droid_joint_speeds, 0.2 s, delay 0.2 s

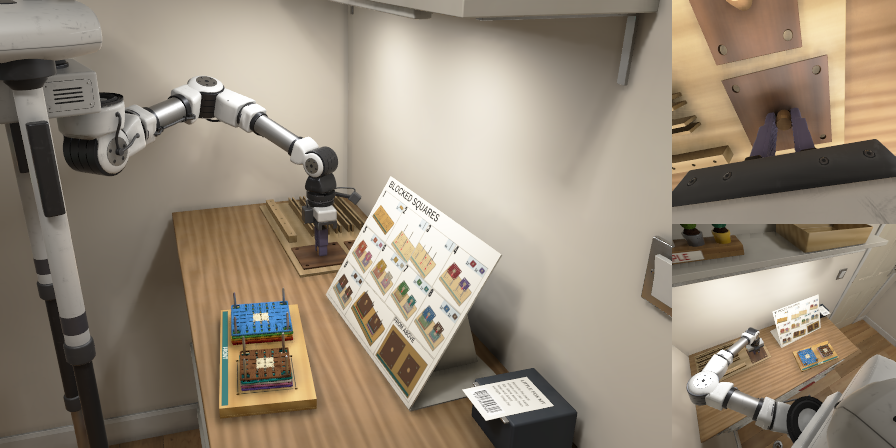R joints -35 99 108 105 86 70 -54, 712 -125 29, 0 0 -100, -24 -97 0, 20. Torso joints 648. Base. Camera -34 -1385 702, 49 78 -38, 85 -53 0

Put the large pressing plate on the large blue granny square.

[-0.03, 0.14, -0.15, 0.12, -0.14, 0.10, -0.06, 1.00, 0.000, 0.000, 0.000, 0.00]
